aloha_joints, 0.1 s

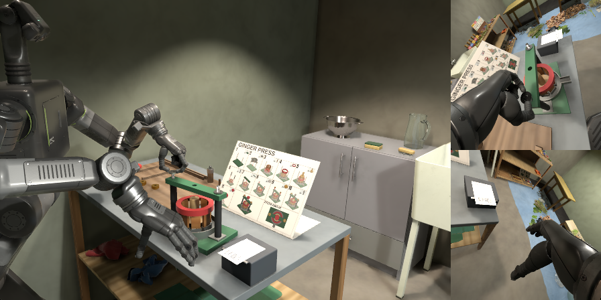R joints 66 89 -76 122 -126 56 -125, 401 -404 990, 0 0 -100, 99 -17 0, 96, tips 15 -12 123, 21 106 124, 4 106 125, -13 107 122, -28 104 102. L joints 39 30 -39 125 39 -93 34, 413 87 999, -3 -7 -100, -91 42 0, 13, tips 18 -27 107, 18 -65 108, 6 -45 64, -10 -42 57, -22 -41 52. Torso joints 360. Base. Camera 435 -1117 1434, 13 95 -28, 99 -13 1
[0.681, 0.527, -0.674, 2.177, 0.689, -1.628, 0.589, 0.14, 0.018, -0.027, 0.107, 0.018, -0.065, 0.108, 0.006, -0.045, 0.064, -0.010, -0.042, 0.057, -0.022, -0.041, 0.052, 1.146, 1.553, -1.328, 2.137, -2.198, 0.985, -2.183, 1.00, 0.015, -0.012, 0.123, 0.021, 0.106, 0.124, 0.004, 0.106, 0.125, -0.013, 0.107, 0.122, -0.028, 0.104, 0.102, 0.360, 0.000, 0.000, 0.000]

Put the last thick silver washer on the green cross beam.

[0.676, 0.529, -0.675, 2.177, 0.686, -1.622, 0.588, 0.00, 0.017, -0.029, 0.105, 0.018, -0.062, 0.106, 0.006, -0.045, 0.064, -0.010, -0.042, 0.057, -0.021, -0.041, 0.052, 1.146, 1.553, -1.328, 2.137, -2.198, 0.985, -2.183, 1.00, 0.015, -0.012, 0.123, 0.021, 0.106, 0.124, 0.004, 0.106, 0.125, -0.013, 0.107, 0.122, -0.028, 0.104, 0.102, 0.360, 0.000, 0.000, 0.000]
